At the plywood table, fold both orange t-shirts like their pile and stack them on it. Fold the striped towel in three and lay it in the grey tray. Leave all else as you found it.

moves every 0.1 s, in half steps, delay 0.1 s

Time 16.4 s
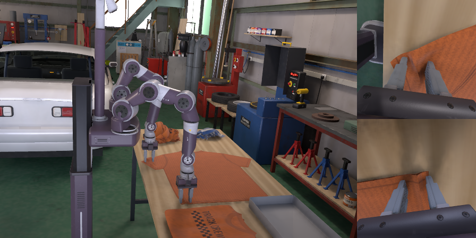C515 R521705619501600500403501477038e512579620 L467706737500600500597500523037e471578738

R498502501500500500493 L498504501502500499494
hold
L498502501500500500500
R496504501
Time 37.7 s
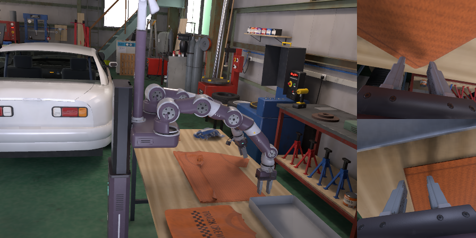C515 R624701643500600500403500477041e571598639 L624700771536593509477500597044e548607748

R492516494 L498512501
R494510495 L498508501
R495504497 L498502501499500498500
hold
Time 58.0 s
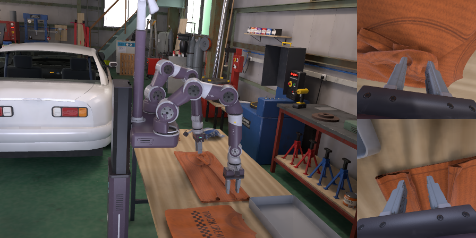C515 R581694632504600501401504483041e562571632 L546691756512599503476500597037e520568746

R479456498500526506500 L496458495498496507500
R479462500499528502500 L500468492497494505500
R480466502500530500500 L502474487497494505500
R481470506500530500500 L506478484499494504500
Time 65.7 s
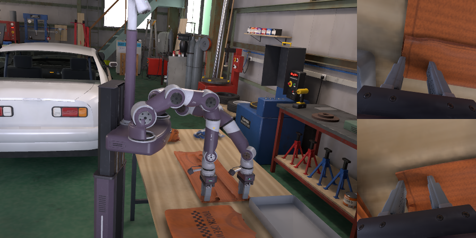C515 R547704627499600500477500597044e538577625 L598704639500600500477500597043e550600664

hold
R498498501500500500500
hold
hold
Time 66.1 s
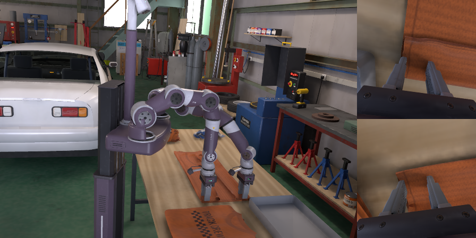C515 R547703627500600500477500597042e538577625 L597704639500600500477500597040e551600664

L498498501500500500503
R498500501 L498500501
R500502500 L498504501500500500497
R500504500 L498506501
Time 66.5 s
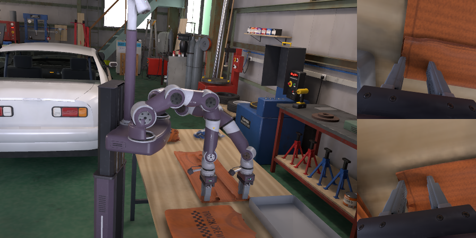C515 R547704627500600500477500597042e538577625 L598704639499600500477500597042e550601664

R498504501 L498504501
R498504501 L498504501
hold
R498502501
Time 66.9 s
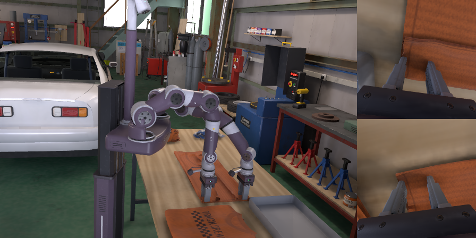C515 R547705627500600500477500597042e538578625 L598705639499600500477500597040e550602664

R498502501500500500496 L496502501500500500497
R499502502 L497504503500500500508
R497502503500500500496 L497504505500500500497
R497502505 L495504506
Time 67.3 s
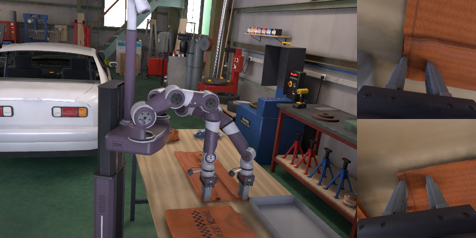C515 R547705627500600500477500597034e538578625 L598705639500600500477500597038e550603664

R497504505500500500495 L496504507500500500495
R497502505 L496504507
R497502505501500502495 L495504506502500499496
R497504505 L496504507
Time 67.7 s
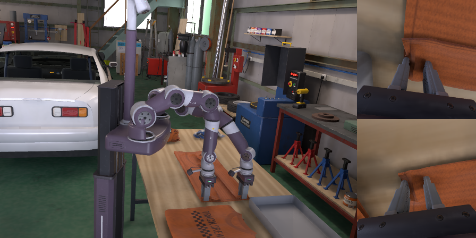C515 R547705628500600500477500597025e538578626 L597705640500600500477500597026e551602664

R497502505500500500495 L496504507500500500495
R498502507 L496504507
R498502507500500500496 L495504506501500502495
L493504506
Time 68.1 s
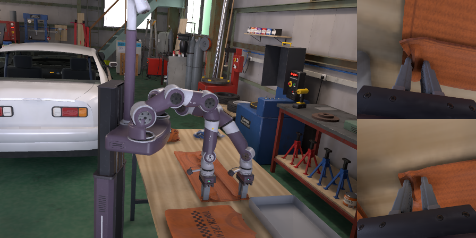C515 R546705629500600500477500597017e538578627 L597705641500600500477500597017e551601665

R499502504500500500495 L493504506500500500495
R498502507 L494504508
R498504507500500500497 L496504507500502500496
R497502505 L496504507
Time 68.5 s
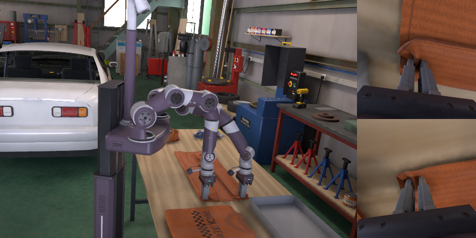C515 R546705630500600500477500597010e537578628 L597705642500600500477500597010e551600665

R497502505500500500497 L496504507502500501497
L496504507
R497502505 L495504506500500500500
R498504507 L496504507
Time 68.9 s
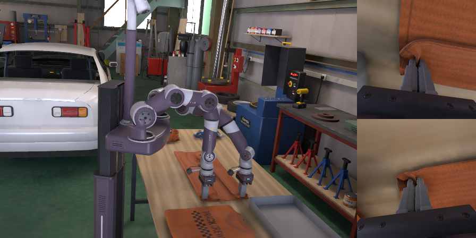C515 R546705631500600500478500597006e537578628 L597705643500600500477500597006e551600665

L494506508
R499502504
R499502502 L495504504
hold
hold
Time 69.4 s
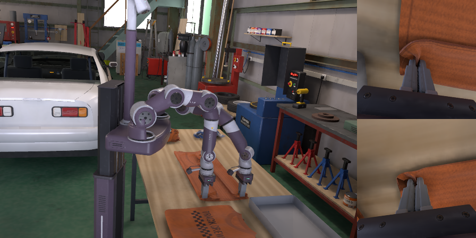C515 R546705631500600500478500597006e537578629 L597705643500600500477500597006e552599665

R499502498500500500506 L496504501501500502505
R501502496500500500512 L498504499501500502512
R500502494 L497504497
R500502494500500500507 L498504494500500500507
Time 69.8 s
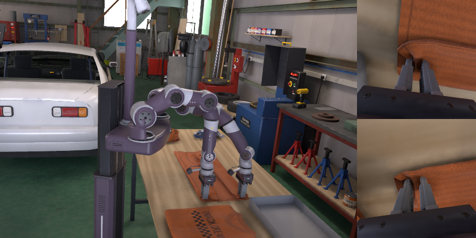C515 R546705631500600500478500597017e537578628 L597705643500600500477500597018e551600665

R500502492 L500504492
R500502492500500500507 L500504492500500500507
R500502492 L498504492
R500502492500500500507 L498502492500500500507
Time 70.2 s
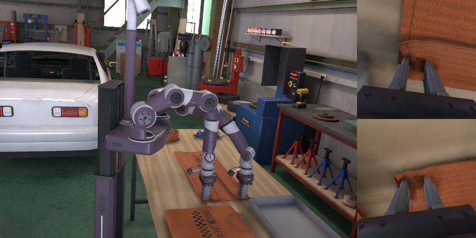C515 R547705629500600500477500597031e537578627 L597705642500600500477500597031e551601665

R500502492 L498504492
R500500492500500500507 L498504492500500500506
R499500490 L498502492
R499502490 L500502492
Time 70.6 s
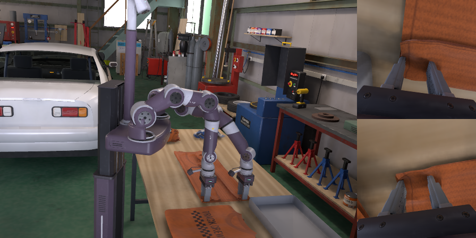C515 R547705628500600500477500597044e537578626 L597705640500600500477500597043e551602664

hold
hold
hold
R498494499 L498496499
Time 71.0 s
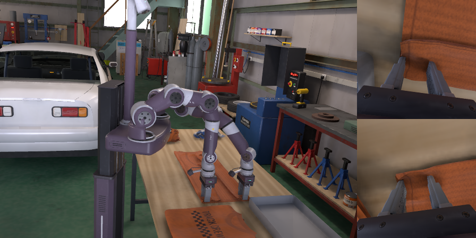C515 R547705627500600500477500597044e537578625 L598705639500600500477500597043e550603664

R499486498 L497488497
R503484495501500502500e488490489 L496486495502500499500e498494499
R499488490502500501500 L499486490504500499503
R499492484506500500500 L499490484506502500503
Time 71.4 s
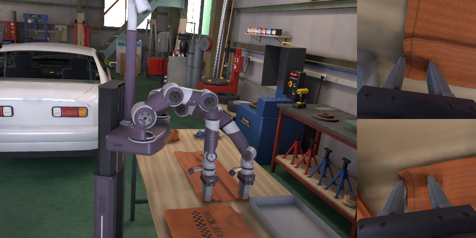C515 R548703626499600501477499597044e536576624 L598703638500600501477499597045e550601663

R502496479509500502503 L502494479507502502497
R501502483509500502500 L499498484505500503500
R502506491507500502500 L498500494502500501500
L496500501502500499500
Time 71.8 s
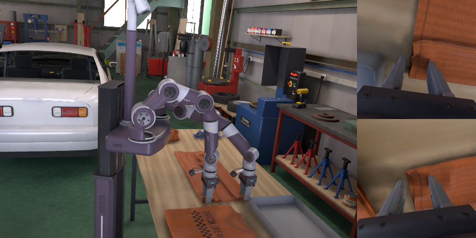C515 R548702622498600507478493597047e531577617 L598702634498600506477494597043e548608661

R498500501
hold
L498498501500500500503
L498498501
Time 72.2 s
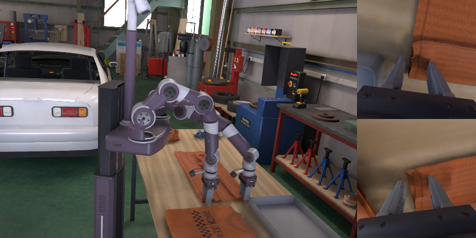C515 R548703622498600508478492597047e531578616 L598703635499600506477494597043e548608661

hold
hold
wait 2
R496498499 L495498504
hold
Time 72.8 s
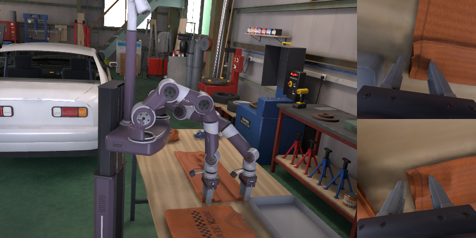C515 R548703622498600508478492597047e531578616 L598703635499600506477494597046e548609661

hold
hold
R499500502
R498500507 L497498505 B501498500
R495498510 L495498512 B502496500
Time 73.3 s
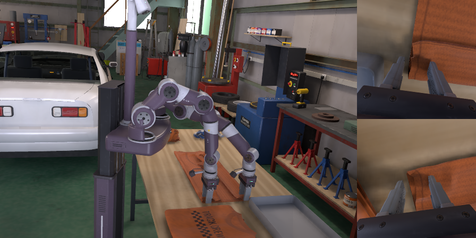C515 R548703622498600508478492597047e531578616 L598703635499600506477494597046e548608661

R493498512 L494496514 B503494500
R494498516 L492498517 B503492500
R493498521 L493498521 B504490500
R493498525 L491498526 B504488500
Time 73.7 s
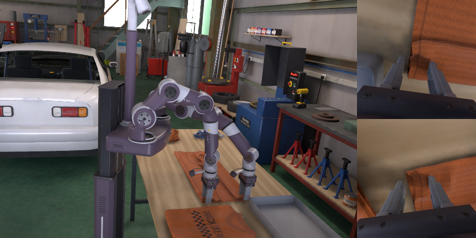C515 R548703622498600507478492597047e531578616 L598703635499600506477494597046e550604659

R491500528 L491496528 B505487500
R491500528 L492498529 B506487500
R492498529 L492498529 B506486500
R491498532 L491498532 B506486500
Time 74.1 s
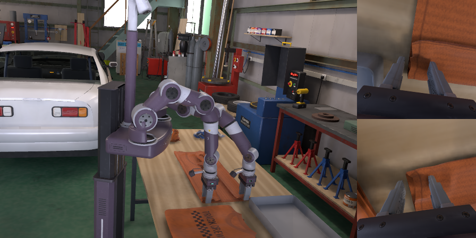C515 R548703622498600507478492597047e532578614 L598703635499600506477494597046e553598655

R490498530 L488498531 B506486500
R490498530 L490498530 B505486500
R492498529 L492496529 B505486500
R491498526 L491498526 B505488500
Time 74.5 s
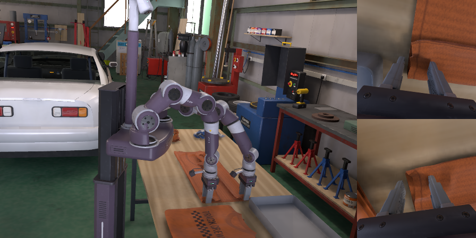C515 R548703623498600507478493597047e532578613 L598703635499600506477494597046e556593652

R492498523 L494498523 B504489500
R495500520 L493498521 B504491500
R494498516 L494498516 B503493500
R495498512 L497498511 B502495500
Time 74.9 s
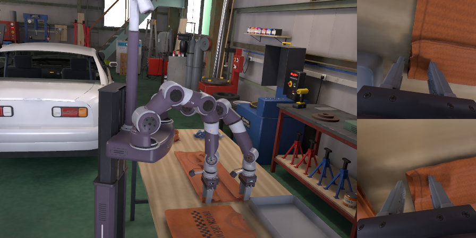C515 R548703622498600507478493597047e533578612 L598703635498600506477494597046e558591649

R496498507 L495498510 B501496500
hold
L498498501
hold
